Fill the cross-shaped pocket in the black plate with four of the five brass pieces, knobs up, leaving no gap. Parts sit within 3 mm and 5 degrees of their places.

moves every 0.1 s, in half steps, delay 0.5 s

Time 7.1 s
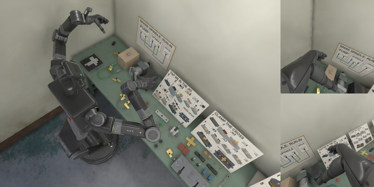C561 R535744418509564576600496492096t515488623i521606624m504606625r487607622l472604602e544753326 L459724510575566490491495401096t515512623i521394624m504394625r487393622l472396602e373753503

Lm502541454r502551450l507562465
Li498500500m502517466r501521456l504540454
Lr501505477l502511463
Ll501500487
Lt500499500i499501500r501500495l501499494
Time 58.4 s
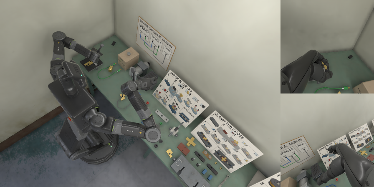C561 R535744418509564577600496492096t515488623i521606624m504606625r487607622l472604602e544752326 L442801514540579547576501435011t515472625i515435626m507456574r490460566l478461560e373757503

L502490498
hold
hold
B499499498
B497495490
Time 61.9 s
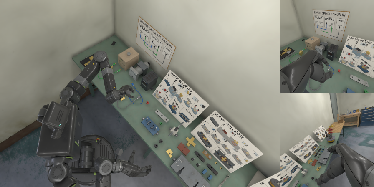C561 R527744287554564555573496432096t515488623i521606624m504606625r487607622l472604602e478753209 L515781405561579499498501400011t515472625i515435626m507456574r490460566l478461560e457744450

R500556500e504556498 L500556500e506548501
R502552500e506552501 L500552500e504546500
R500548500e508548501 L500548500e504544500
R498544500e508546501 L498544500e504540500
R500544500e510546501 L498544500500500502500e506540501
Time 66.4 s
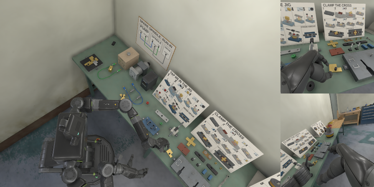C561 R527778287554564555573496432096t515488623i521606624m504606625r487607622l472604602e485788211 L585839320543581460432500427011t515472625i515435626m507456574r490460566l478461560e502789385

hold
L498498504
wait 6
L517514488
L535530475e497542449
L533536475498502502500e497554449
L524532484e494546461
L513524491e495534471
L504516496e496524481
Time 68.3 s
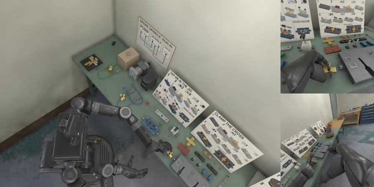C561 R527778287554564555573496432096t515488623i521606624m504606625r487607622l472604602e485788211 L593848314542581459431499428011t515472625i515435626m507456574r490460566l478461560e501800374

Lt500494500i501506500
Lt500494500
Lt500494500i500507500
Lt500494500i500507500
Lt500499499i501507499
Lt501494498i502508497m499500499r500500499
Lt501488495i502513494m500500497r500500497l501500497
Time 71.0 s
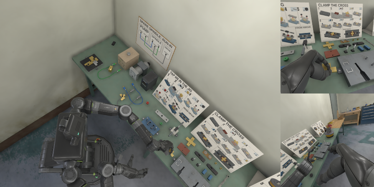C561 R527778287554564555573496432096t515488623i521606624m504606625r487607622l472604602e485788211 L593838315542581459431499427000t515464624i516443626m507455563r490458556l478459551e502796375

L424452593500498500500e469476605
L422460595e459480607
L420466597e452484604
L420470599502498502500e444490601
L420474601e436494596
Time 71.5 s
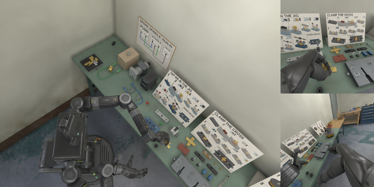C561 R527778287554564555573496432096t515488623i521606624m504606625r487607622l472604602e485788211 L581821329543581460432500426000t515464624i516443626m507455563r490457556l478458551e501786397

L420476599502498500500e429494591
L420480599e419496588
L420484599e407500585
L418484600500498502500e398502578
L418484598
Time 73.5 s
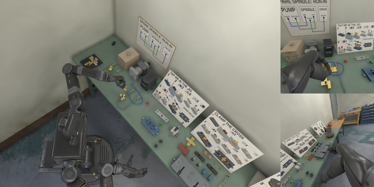C561 R527778287554564555573496432096t515488623i521606624m504606625r487607622l472604602e485788211 L495804436546581465437503422000t515464624i516443626m507455563r490457556l478458551e387796457

L424514595502498500500e477526472
L424518595e482516478
L424520595502496502500e491514487
L426524593
L426526593502498500500
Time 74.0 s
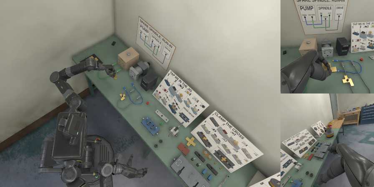C561 R526778287555564555573496432096t515488623i521606624m504606625r487607622l472604602e485789211 L473806463547581466439503421000t515464624i516443626m507455563r490457556l478458551e367805442

L429532591502498500500
L427538589
L429544585
L435550584502498500500
L445558573t501484495
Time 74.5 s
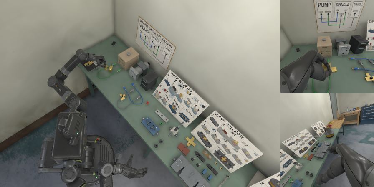C561 R526778287555564555573496432096t515488623i521606624m504606625r487607622l472604602e485789211 L451812489548582468441503420000t515464624i516443626m507455563r490457556l478458551e363810437

L454562560
L470560539
L484554523502498502500
L493540509
L498526502
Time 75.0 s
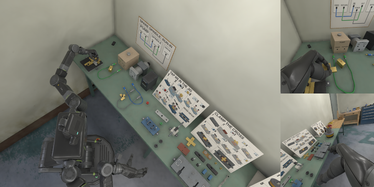C561 R526778288555563555573496432096t515488623i521606624m504606625r487607622l472604602e485789211 L432822512549581468441504419000t515464624i516443626m507455563r490457556l478458551e368811441

L502516498
L502506498
L502500498
hold
hold
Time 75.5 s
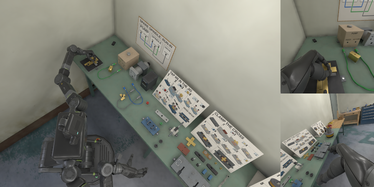C561 R526778288555564555573496432096t515488623i521606624m504606625r487607622l472604602e485789211 L422840525549582469442504419000t515464625i516443626m507455563r490457556l478458551e373814445

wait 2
L504496496
L507496495
hold
L502496496
hold
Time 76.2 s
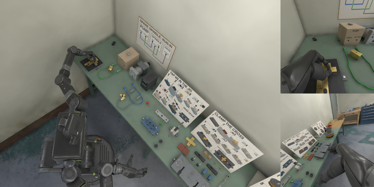C561 R526778287555564555573496432096t515488623i521606624m504606625r487607622l472604602e485789211 L422843525549582470442504418000t515464625i516443626m507455563r490457556l478458551e374815445

hold
hold
hold
hold
hold
hold
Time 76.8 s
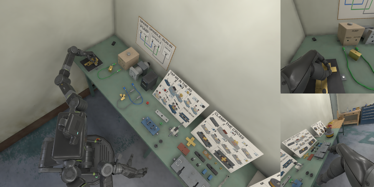C561 R526778288555564555573496432096t515488623i521606624m504606625r487607622l472604602e485789211 L423843524549582470442504418000t515464625i516443626m507455563r490457556l478458551e373816444

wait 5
L502500498
L502504498
L500506498
L500506498
L500504498
L500502500
L500502502
hold
L502498496
L501498494
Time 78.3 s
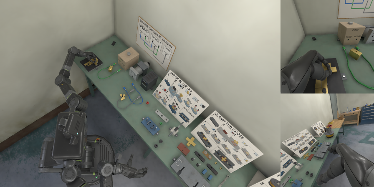C561 R526778288555564555573496432096t515488623i521606624m504606625r487607622l472604602e485789211 L423844524549582470442504418000t515464625i516443626m507455563r490457556l478458551e374816444

L503498494
L506498497
L506498501
L504496502
L502496500
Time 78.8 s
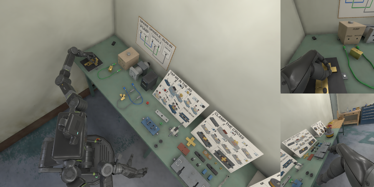C561 R526778288555564555573496432096t515488623i521606624m504606625r487607622l472604602e485789211 L423846524549582470442504418000t515464625i516443626m507455563r490457556l478458551e374817444

L500496498
L500500498
L500502498
hold
hold
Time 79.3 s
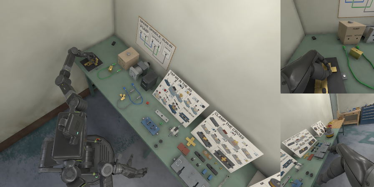C561 R526778287555564555573496432096t515488623i521606624m504606625r487607622l472604602e485789211 L423846524549582470442504418000t515465625i516443625m507455563r490457556l478458551e374817444

hold
hold
hold
hold
hold
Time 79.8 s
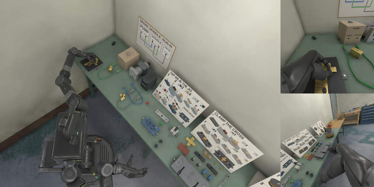C561 R526778287555564555573496432096t515488623i521606624m504606625r487607622l472604602e485789211 L423847524549582470442504418000t515464625i516443626m507455563r490457556l478458551e374817444

hold
L502498498
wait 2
Lt501491497i501508497
L502496498t499500500i500501500
L502494498t500501500i500499500
L502490498t500502500i500499500
L502484498t500502500i500499500
L500474496t500503500i499498500
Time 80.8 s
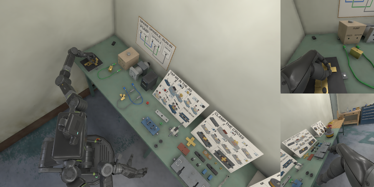C561 R526778287555564555573496432096t515488623i521606624m504606625r487607622l472604602e485789211 L423847524549582470442504418000t515464625i516443626m507455563r490457556l478458551e374817444

L491454493t500505500i499494500m500502503r500502504l500501503
L473434489m500501503r500501504
L445420483m500501507r500502507l501502506
L424414474t501501500l500501503
L426426475r500500504l500500503
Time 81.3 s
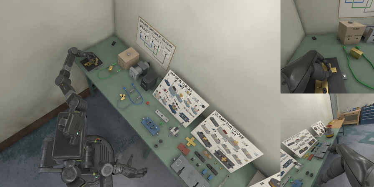C561 R526778288555564555573496432096t515488623i521606624m504606625r487607622l472604602e485789211 L423845524549582470442504418004t514467625i516441626m507455563r490457556l478458551e374816444

L440440478m500500502r500500502l500500502
L461458486498502500500m500500502r500500502
L479470492
L494482495m499500502r500500502l500500501
Lm499500502r500501501
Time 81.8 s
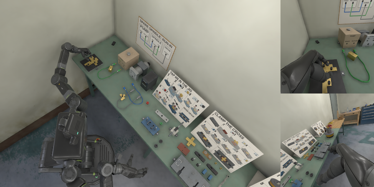C561 R526778287555563555573496432096t515488623i521606624m504606625r487607622l472604602e485789211 L411828521549582470443505418011t515472625i515435626m507456569r490459562l478460556e368809442

hold
hold
Lm500500501l501501501
hold
hold
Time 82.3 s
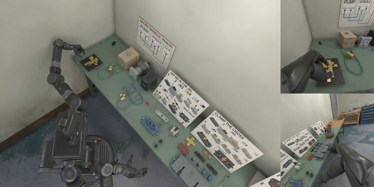C561 R526778288554564555573496432096t515488623i521606624m504606625r487607622l472604602e485789211 L401817518549582469442504419011t515472625i515435626m507457572r490459565l478460558e365803441

hold
hold
hold
hold
hold
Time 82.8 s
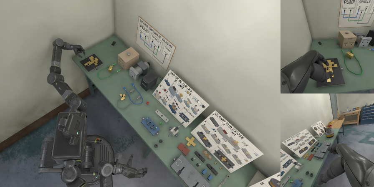C561 R526778287555564555573496432096t515488623i521606624m504606625r487607622l472604602e485789211 L401817518549582469442504419011t515472625i515435626m506457574r490460566l479461559e365803441

hold
hold
hold
hold
hold
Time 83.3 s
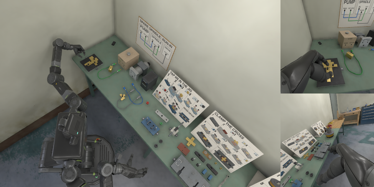C561 R526778287555564555573496432096t515488623i521606624m504606625r487607622l472604602e485789211 L401817518549582469442504419011t515472625i515435626m506457574r490460566l479461560e365803441

done
